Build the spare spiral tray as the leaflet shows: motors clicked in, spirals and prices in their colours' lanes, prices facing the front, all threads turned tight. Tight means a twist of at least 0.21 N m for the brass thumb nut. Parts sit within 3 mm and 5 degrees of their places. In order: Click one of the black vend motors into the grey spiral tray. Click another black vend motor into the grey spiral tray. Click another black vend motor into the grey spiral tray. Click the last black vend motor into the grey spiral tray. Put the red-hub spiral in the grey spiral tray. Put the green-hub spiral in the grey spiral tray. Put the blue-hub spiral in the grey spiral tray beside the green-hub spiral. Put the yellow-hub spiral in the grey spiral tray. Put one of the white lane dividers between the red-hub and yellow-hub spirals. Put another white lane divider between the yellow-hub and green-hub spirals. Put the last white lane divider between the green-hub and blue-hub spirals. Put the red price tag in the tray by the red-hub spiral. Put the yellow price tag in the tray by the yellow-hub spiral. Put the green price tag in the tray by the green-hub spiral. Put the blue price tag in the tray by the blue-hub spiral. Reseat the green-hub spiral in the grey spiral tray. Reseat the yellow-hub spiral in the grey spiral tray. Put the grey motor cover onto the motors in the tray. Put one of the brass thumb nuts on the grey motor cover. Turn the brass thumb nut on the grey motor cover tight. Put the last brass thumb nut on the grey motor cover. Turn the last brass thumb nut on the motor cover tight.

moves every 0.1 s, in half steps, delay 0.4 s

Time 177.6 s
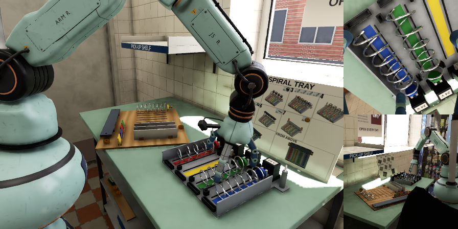C521 R539587385491598514549492587141t500422647i569540646m432539647e481467380

R500504500498500499500
hold
hold
R502502501
R502506501
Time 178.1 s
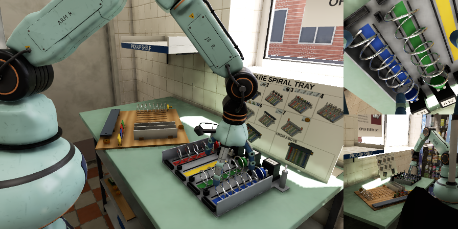C521 R539592386495600508549495587141t500422647i569540646m432539647e481467384

R499510502498500499500
R498510504
R500510504499500497500
R501512503499500497500
R499512502498500499500
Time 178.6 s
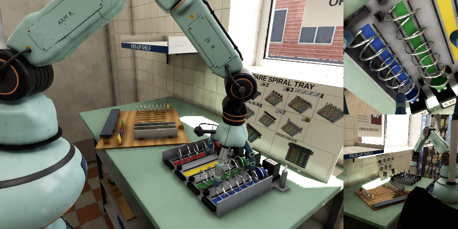C521 R539593386495600508549496587141t500422647i569540646m432539647e482467384

R500512500
R502512501
R502512501
R500510500
hold
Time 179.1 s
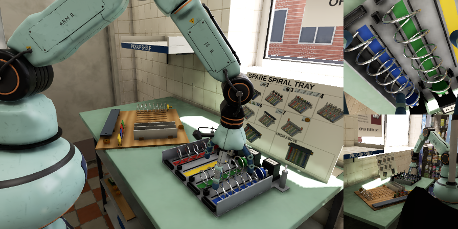C521 R539596387496600506549496587141t500422647i569540646m432539647e482469385

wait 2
Rt500501499m503498500
Rt500502500
Rt500502500m503498500
Rt500504500m504498500
Rt500503500m504498500
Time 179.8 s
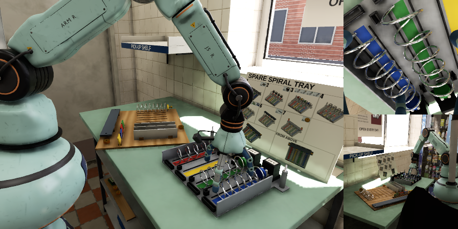C521 R539598387497600506549496587141t500422647i569540646m432539647e484470385

Rt500503500m504497500
Rt500504500m505497500
Rt500504500m505497500
Rt500505500m505497500
Rt500506500m506496500
Rt500508501m506495501
Rt500510501m506495501
